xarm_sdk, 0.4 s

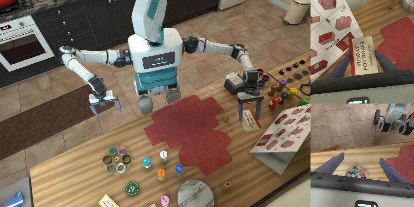R 349 -369 199, 0 0 -100, 0 100 0, 128. L 576 433 149, 50 -4 -87, -7 -100 0, 90. Base. Camera 1090 -167 1166, -60 7 -80, 21 97 -7
right.set_servo_cartesian([348.9, -369.3, 199.1, -179.9, -0.1, 180.0])
right.set_gripper_position(850)
left.set_servo_cartesian([576.5, 433.5, 149.1, 179.9, -29.8, -4.1])
left.set_gripper_position(595)
base.move(0.0, 0.0, 0.0)

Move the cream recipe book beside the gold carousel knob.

right.set_servo_cartesian([349.0, -369.7, 199.1, -180.0, 0.0, 180.0])
left.set_servo_cartesian([576.3, 433.0, 149.5, 179.9, -29.8, -4.2])
left.set_gripper_position(569)
base.move(-32.8, -3.9, 11.2)
